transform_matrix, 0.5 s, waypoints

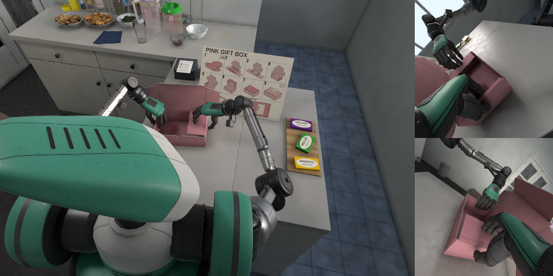R 608 -98 885, 8 29 -96, 22 93 30, 51, tips 15 14 124, 21 80 125, 4 80 125, -13 81 122, -28 83 109. L 615 109 853, 1 0 -100, 21 98 1, 4, tips 15 -35 124, 21 -55 126, 4 -53 125, -12 -48 120, -27 -55 109. Base. Camera -132 -155 1672, 64 3 -76, 7 -100 2
right matrix: -0.972 0.223 0.075 0.608 0.235 0.929 0.285 -0.098 -0.006 0.295 -0.955 0.885; gripper: 0.051; thumb: 0.015 0.014 0.124; index: 0.021 0.080 0.125; middle: 0.004 0.080 0.125; ring: -0.013 0.081 0.122; little: -0.028 0.083 0.109
left matrix: -0.978 0.207 0.006 0.615 0.207 0.978 0.005 0.109 -0.005 0.006 -1.000 0.853; gripper: 0.004; thumb: 0.015 -0.035 0.124; index: 0.021 -0.055 0.126; middle: 0.004 -0.053 0.125; ring: -0.012 -0.048 0.120; little: -0.027 -0.055 0.109
base: 0.000 0.000 0.000

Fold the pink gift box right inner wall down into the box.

right matrix: -0.980 0.191 0.051 0.611 0.198 0.958 0.209 -0.099 -0.009 0.215 -0.977 0.875; gripper: 0.043; thumb: 0.015 0.019 0.124; index: 0.021 0.078 0.125; middle: 0.004 0.075 0.125; ring: -0.013 0.076 0.122; little: -0.028 0.078 0.109
left matrix: -0.978 0.207 0.004 0.615 0.207 0.978 0.006 0.109 -0.003 0.007 -1.000 0.849; gripper: 0.000; thumb: 0.009 -0.066 0.110; index: 0.019 -0.033 0.116; middle: 0.004 -0.050 0.124; ring: -0.011 -0.042 0.117
